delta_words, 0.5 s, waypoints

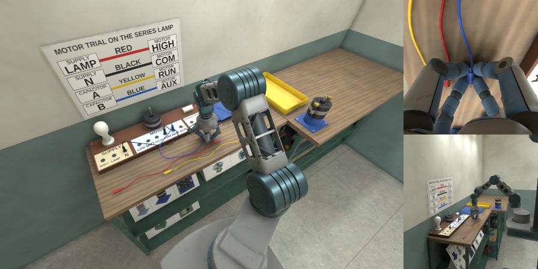R 33 728 641, 9 99 8, 5 -9 100, 16, tips 0 -17 158, 19 0 157, 0 18 157, -19 0 157. Base. Camera 748, 0 74 67, 100 0 0

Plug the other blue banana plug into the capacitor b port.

R right 0 close 6t500503500i492500500m500497500r508500500 B500500500
